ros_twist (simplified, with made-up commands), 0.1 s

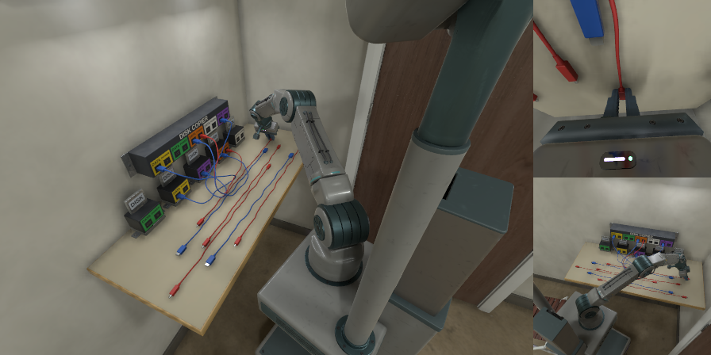R 657 -444 15, 13 -48 -87, 96 27 0, 11. Base. Camera -93 442 676, 52 -58 -62, -77 -64 -4

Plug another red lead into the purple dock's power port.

twist: {linear: {x: -0.009, y: 0.011, z: 0.075}, angular: {x: -0.01, y: -0.02, z: 0.13}}
gripper: {position: 0.000}
cmd_vel: {linear: {x: 0.000, y: 0.000}, angular: {z: 0.00}}
